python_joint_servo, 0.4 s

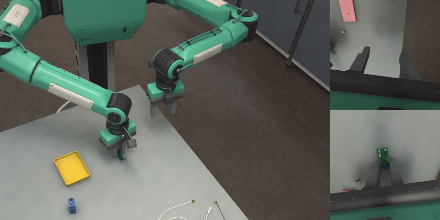R joints 103 23 -115 86 -77 71 39, 643 -97 13, 1 0 -100, 35 -94 0, 19. L joints 94 27 -89 96 94 -93 69, 590 73 105, 0 0 -100, 0 100 0, 60. Torso joints 558. Camera 1401 -312 1030, -63 30 -71, 35 93 9
right.servo_j([1.789, 0.397, -2.012, 1.509, -1.346, 1.231, 0.675])
right.gripper.move(0.019)
left.servo_j([1.648, 0.464, -1.551, 1.669, 1.642, -1.618, 1.210])
left.gripper.move(0.060)
torso.move(0.558)

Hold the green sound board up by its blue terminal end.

right.servo_j([1.803, 0.401, -2.004, 1.514, -1.336, 1.245, 0.674])
right.gripper.move(0.000)
